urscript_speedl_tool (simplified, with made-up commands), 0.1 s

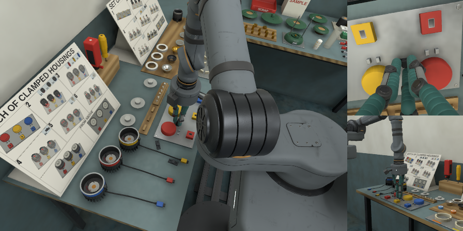R 90 695 533, 0 100 0, 30 0 -96, 12. Base. Camera 1521, 8 78 62, 99 -10 0

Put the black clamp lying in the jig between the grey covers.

speedl(in_tool([-0.004, 0.006, -0.101, 0.00, 0.00, 0.00]), a=5)
rq_move(248)
set_base([0.000, 0.000, 0.00])
